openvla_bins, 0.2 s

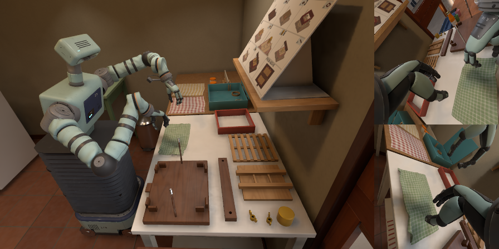R -135 9 1000, 8 83 55, 84 -35 41, 34, tips 13 16 104, 18 63 106, 3 63 106. L -65 -120 1038, 8 83 55, -75 -32 58, 35, tips 12 -16 105, 18 -63 105, 3 -63 105. Base. Camera 1455, -8 -83 -55

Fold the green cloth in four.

131 117 145 125 105 113 108 128 128 128 128 128 128 128 128 128 138 124 110 130 152 143 111 128 128 128 128 128 128 128 128 128 128 128 128
